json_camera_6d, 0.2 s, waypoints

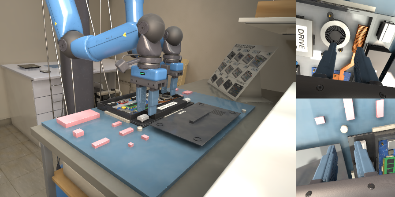R -5 30 587, -5 95 30, -76 -23 61, 32. L 85 -30 840, -5 96 29, 76 23 -61, 34. Base. Camera 277, 5 -95 -30
{"right": {"position": [-0.005, 0.030, 0.587], "rotation": [-0.647, 0.197, -0.737, -0.761, -0.232, 0.606], "gripper": 0.032}, "left": {"position": [0.085, -0.030, 0.840], "rotation": [0.643, -0.187, 0.742, 0.764, 0.226, -0.605], "gripper": 0.034}, "base": [0.000, 0.000, 0.000]}

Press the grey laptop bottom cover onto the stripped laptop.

{"right": {"position": [-0.005, 0.030, 0.587], "rotation": [-0.647, 0.197, -0.737, -0.761, -0.232, 0.606], "gripper": 0.032}, "left": {"position": [0.093, -0.050, 0.905], "rotation": [0.644, -0.194, 0.740, 0.763, 0.229, -0.604], "gripper": 0.034}, "base": [0.000, 0.000, 0.000]}
